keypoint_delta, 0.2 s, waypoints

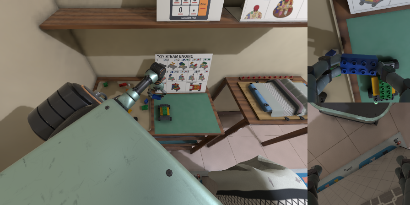R 275 998 -264, 0 100 0, 48 0 87, 126, tips 0 -75 146, 12 74 147, -12 74 147. L 21 661 505, 0 100 0, 98 0 -18, 57, tips 0 37 145, 12 -37 146, -12 -37 146. Base. Head 44 56. Camera 1554, 0 83 56, 100 0 0

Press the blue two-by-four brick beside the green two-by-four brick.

R500500500501501500501500500t500500500i500500500 L538500467487499511514499488t500470492i500524495m500524495 B500500500 E499500
